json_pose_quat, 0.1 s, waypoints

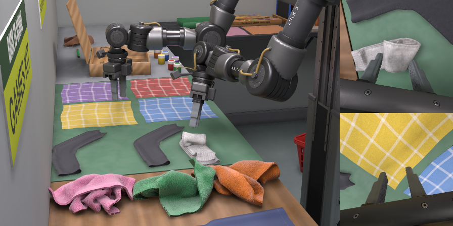R 539 -303 883, 1 0 -100, -65 -76 0, 36. L 345 -21 868, 26 25 -93, -34 -88 -33, 50. Base. Camera 705 1404 1437, -18 -92 -34, -98 20 -1
{"right": {"position": [0.539, -0.303, 0.883], "rotation": [0.001, -0.939, 0.344, -0.003], "gripper": 0.036}, "left": {"position": [0.345, -0.021, 0.868], "rotation": [0.153, -0.964, 0.193, -0.103], "gripper": 0.050}, "base": [0.000, 0.000, 0.000]}

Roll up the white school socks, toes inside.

{"right": {"rotation": [0.002, -0.940, 0.340, -0.003]}, "left": {"position": [0.341, -0.038, 0.857], "rotation": [0.200, -0.942, 0.244, -0.113]}, "base": [0.000, 0.000, -0.001]}
